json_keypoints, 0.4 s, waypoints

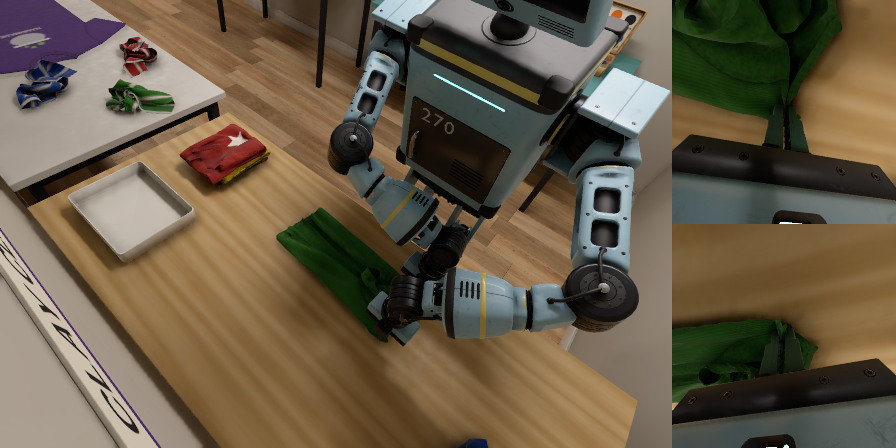R 332 140 16, 13 -6 -99, -1 100 -6, 5. L 464 149 16, -4 -7 -100, 0 100 -7, 4. Base. Camera 843 240 844, -51 -37 -78, -68 72 10
{"right": {"points": [316.5, 147.3, 135.1, 332.4, 127.7, 17.1, 332.2, 152.7, 15.6]}, "left": {"points": [469.0, 157.0, 135.7, 464.4, 161.2, 15.3, 464.5, 136.9, 16.9]}, "base": [0.0, 0.0, 0.000]}

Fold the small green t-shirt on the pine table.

{"right": {"points": [316.1, 139.1, 146.7, 332.3, 124.0, 28.4, 332.2, 144.0, 27.5]}, "left": {"points": [468.5, 150.2, 147.8, 463.4, 156.7, 27.4, 463.5, 131.0, 28.8]}, "base": [0.1, 0.1, 0.000]}
